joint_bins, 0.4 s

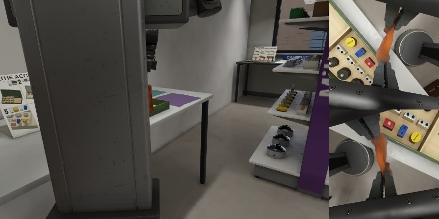R joints 81 13 -103 109 -70 -16 93, 431 -47 214, 5 15 -99, 100 -1 5, 6. L joints 81 13 -102 109 -71 -17 93, 430 44 214, 5 -15 -99, -100 1 -6, 4. Torso joints 945. Base. Camera -492 -113 391, 95 -2 -30, -3 -100 -2

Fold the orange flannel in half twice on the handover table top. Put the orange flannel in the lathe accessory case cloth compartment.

128 128 128 128 128 128 128 16 128 128 128 128 128 128 128 3 128 128 128 79
